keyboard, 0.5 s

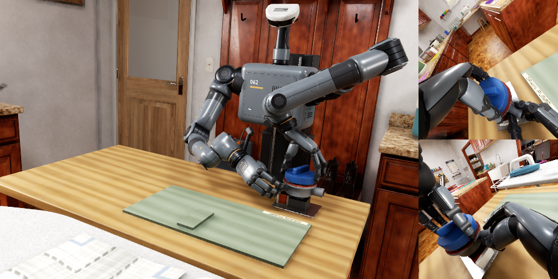R 230 384 1014, 86 50 -9, -11 1 -99, 14, tips 17 32 123, 25 61 125, 6 64 125, -13 56 121. L 295 343 1018, -1 100 0, -92 -1 40, 86, tips 17 6 124, 28 -95 125, 6 -98 125, -17 -91 121. Base. Camera 455, 1 24 97, 100 -6 0

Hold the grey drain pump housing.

R> x14 thumb 1 9 -5 index -1 -5 -3 middle 0 -3 -2 L> a3 w1 e45 x15
